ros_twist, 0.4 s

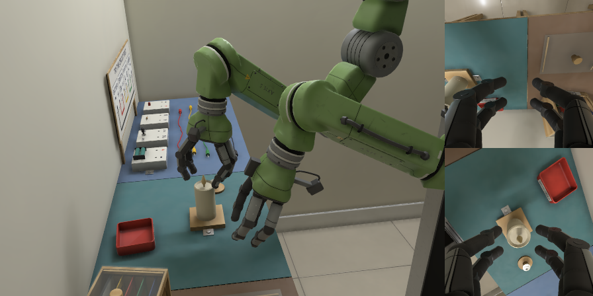R 507 -92 122, 17 4 -98, 88 -46 14, 51, tips 18 -33 147, 18 34 147, -18 34 147, -18 -34 147. L 447 94 112, 42 -4 -91, 11 99 1, 38, tips 18 28 147, 18 -27 146, -18 -27 146, -18 27 146. Base. Camera 540 681 569, -9 -89 -44, -99 12 -5

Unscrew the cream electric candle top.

right_twist: {linear: {x: 0.006, y: -0.002, z: -0.076}, angular: {x: -0.02, y: 0.32, z: -0.55}}
right_gripper: {position: 0.039}
right_thumb: {thumb_x: 0.000, thumb_y: 0.004, thumb_z: 0.000}
right_index: {index_x: 0.000, index_y: -0.006, index_z: 0.000}
right_middle: {middle_x: 0.000, middle_y: -0.006, middle_z: 0.000}
right_ring: {ring_x: 0.000, ring_y: 0.006, ring_z: 0.000}
left_twist: {linear: {x: 0.000, y: 0.000, z: 0.000}, angular: {x: 0.00, y: 0.00, z: 0.00}}
left_gripper: {position: 0.038}
left_thumb: {thumb_x: 0.000, thumb_y: 0.000, thumb_z: 0.000}
left_index: {index_x: 0.000, index_y: 0.000, index_z: 0.000}
left_middle: {middle_x: 0.000, middle_y: 0.000, middle_z: 0.000}
left_ring: {ring_x: 0.000, ring_y: 0.000, ring_z: 0.000}
cmd_vel: {linear: {x: 0.000, y: 0.000}, angular: {z: 0.000}}
